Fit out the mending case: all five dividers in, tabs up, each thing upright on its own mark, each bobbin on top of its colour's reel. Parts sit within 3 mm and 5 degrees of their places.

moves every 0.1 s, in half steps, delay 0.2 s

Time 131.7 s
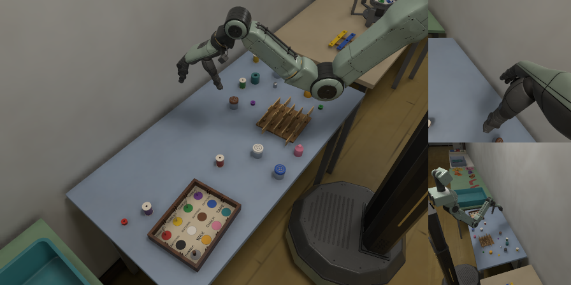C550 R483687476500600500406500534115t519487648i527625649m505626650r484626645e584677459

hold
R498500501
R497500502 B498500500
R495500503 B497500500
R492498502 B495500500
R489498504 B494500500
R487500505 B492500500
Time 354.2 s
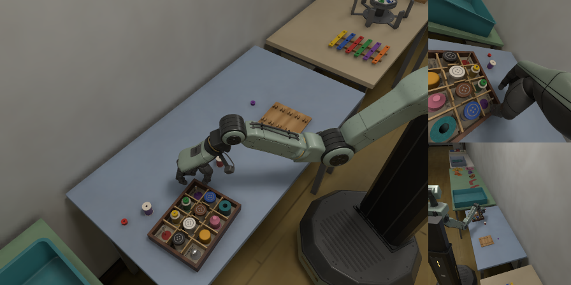C550 R481734411500600500400500497029t519523648i520590650m508552589r487548579e589709418

R551514579500488500500
R550514578499490498500
R545514573501490497500
R539512563501492497500
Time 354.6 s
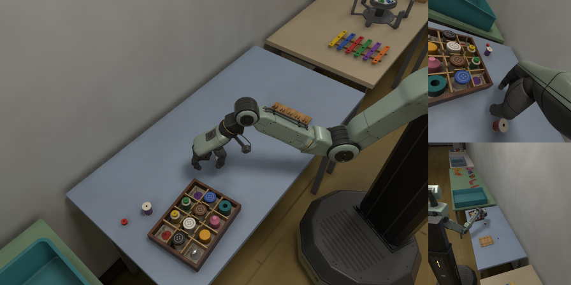C550 R492737428499600500401499489029t519523648i520590650m508552589r487548580e598715427

R531508547500494500500
R520508532500496500500
R509504516
R502500503
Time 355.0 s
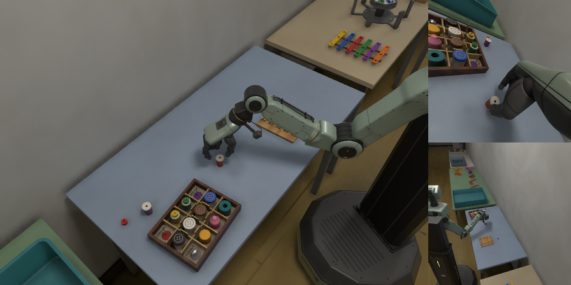C550 R497738437499600500401499484029t519523648i520590650m508552589r487548580e604717431

hold
hold
hold
R500512500t500501500i500497500
R500522500t500505500i500494500
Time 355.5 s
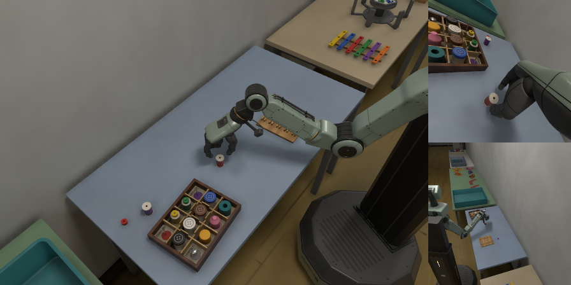C550 R498738438499600500401499484029t519523648i520590650m508552589r487548580e604717432

R502526499
R500524500i500494500
R500518500t500503500i500494500
R500512500500500500500t500503500i501494500
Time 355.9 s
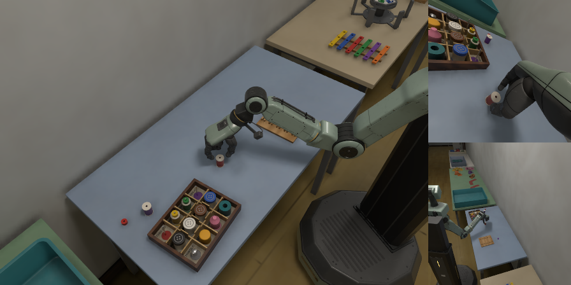C550 R498743438500600500401500484022t520527648i520585650m508552589r487548580e605718431

Rt500503500i501493500
Rt500504500i501493500
Rt500504500i500494500
Rt500501500i500497499
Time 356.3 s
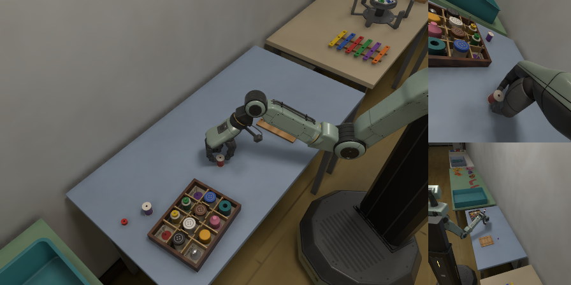C550 R498745438500600500401500484016t520530648i521578651m508552589r487548580e606719431

Rt500504499i500494498m500500499r500500499
Rt500508498i501491497m501500496r500500496
R500496500t501511497i502490497
R499480498m500500496r500500496
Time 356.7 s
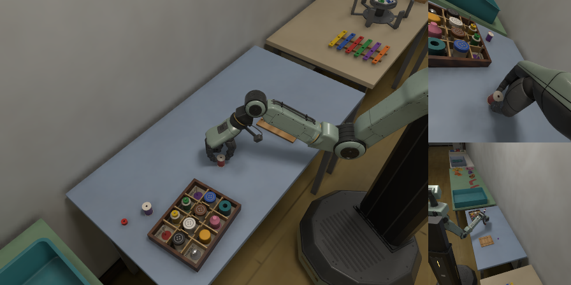C550 R498745438500600500401500484014t520531649i521575650m508552588r487548578e606719431

R497460495i502490497m500500496r500500497
R490440485m500500496r500500497
R481428469m500500496r500500497
R466434448m500500496r500501497
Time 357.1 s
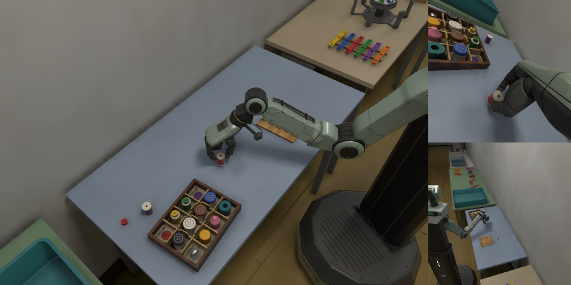C550 R497739437500600500401500484013t520531648i522575650m508552583r487548574e602717431

R455452431
R447472420m500500497r500501497
R445488416500498500500
R446496415m500501498r500501498
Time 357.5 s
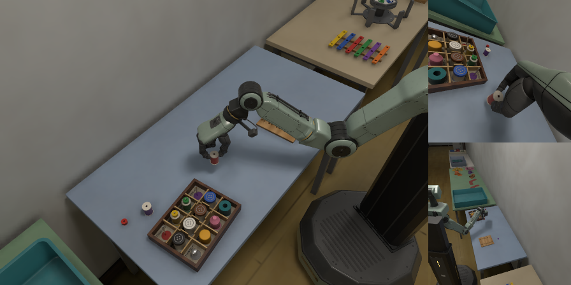C550 R489727425500600500401500484013t520531648i522575650m508552579r487549571e592710426

R445496414
R444496415m500501499r500502499
R444498415
R444498415
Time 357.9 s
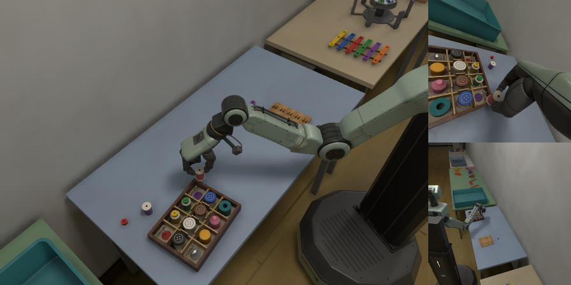C550 R477725406501600500401501484014t520531648i522575650m508553576r487550569e582703417

R445498416
R445496416499498503500
R446498418
R448500423
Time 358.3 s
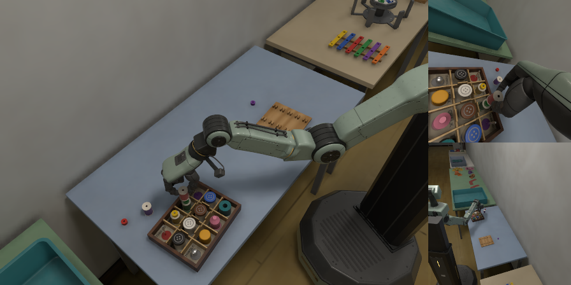C550 R465725387501600500401501483014t520531648i522575650m508554576r487552568e573691408

R455504431
R466508450
R478512469
R490510485
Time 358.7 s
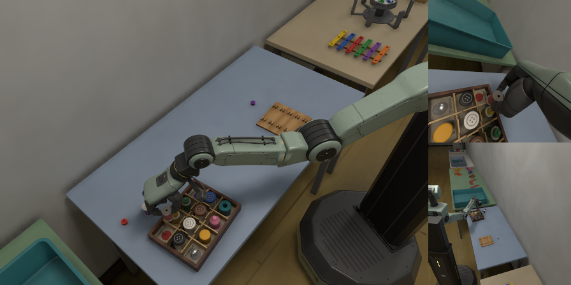C550 R454725370501600500402501483014t520531648i522575650m508554576r487552568e565677400

hold
hold
hold
hold
